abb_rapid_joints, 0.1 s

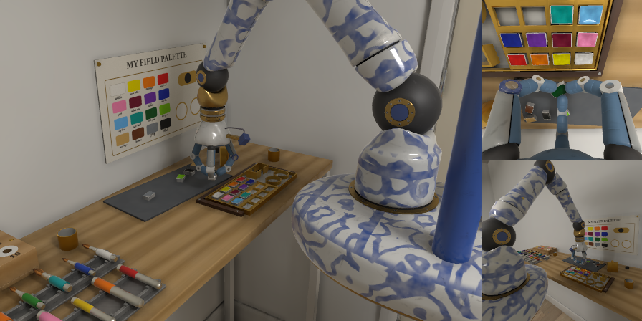R joints -1 36 -6 111 7 33 -69, 495 -31 41, 1 0 -100, 51 86 0, 17, tips 0 -18 133, 13 7 132, -15 10 133. Torso joints 531. Base. Camera -77 761 474, 49 -79 -37, -85 -53 1
MoveAbsJ [-1.0,35.8,-6.3,111.2,6.7,32.7,-69.3], vmax, fine, tool0;
g_MoveTo 17.4;
Set_thumb [0.0,-17.6,132.8];
Set_index [12.8,7.3,131.9];
Set_middle [-15.0,9.8,133.3];
Set_torso [531.2];
Set_base [0.0,0.0,0.0];

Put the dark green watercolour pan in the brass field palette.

MoveAbsJ [-1.2,31.9,-9.4,120.2,10.0,28.9,-61.2], vmax, fine, tool0;
g_MoveTo 2.7;
Set_thumb [0.0,-14.3,131.0];
Set_index [11.3,6.7,130.9];
Set_middle [-10.5,5.9,130.5];
